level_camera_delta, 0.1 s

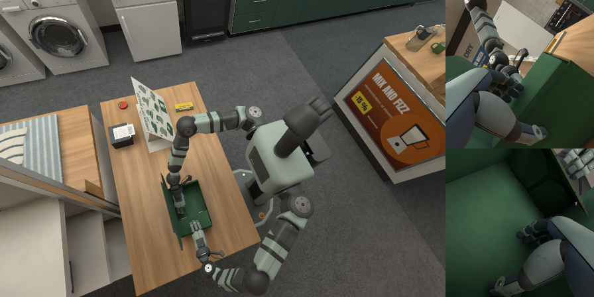R -117 1183 194, -4 100 -3, 30 -2 -95, 71, tips 13 -4 104, 18 79 106, 4 80 105, -11 81 102. L -25 1112 64, -28 81 52, 24 58 -78, 60, tips 12 -3 105, 18 -76 105, 3 -75 105, -11 -76 102. Base. Camera 1197, 8 91 41, 100 -9 0

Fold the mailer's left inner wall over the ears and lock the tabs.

R500516504503500500498t500503500i500501500m500499501r500499500 L497512504489499497500t500500500i500500500m501499500r500500500 B500500500
